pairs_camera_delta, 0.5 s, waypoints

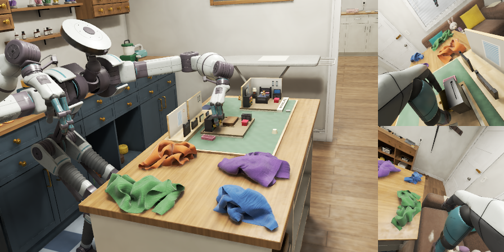R -427 -11 1207, 8 94 34, 68 20 -71, 119, tips 21 -14 152, 30 130 154, 6 130 155. L 145 -26 1784, 12 94 32, 27 -34 90, 39, tips 22 -14 153, 22 -90 155, 9 -56 79. Base. Camera 670, -7 -94 -34

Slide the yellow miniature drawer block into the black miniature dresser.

R: position x=+0 y=+0 z=+0 thumb thumb_x=+0 thumb_y=+0 thumb_z=+0 middle middle_x=+0 middle_y=+0 middle_z=+0 | L: position x=+0 y=+3 z=+4 rotation rx=+3.8 ry=-2.6 rz=+10.9 grip=-15 thumb thumb_x=+2 thumb_y=-23 thumb_z=-3 index index_x=+3 index_y=+22 index_z=-5 middle middle_x=+0 middle_y=+1 middle_z=+1 | base forward=+0 left=+0 turn_left=+0.0
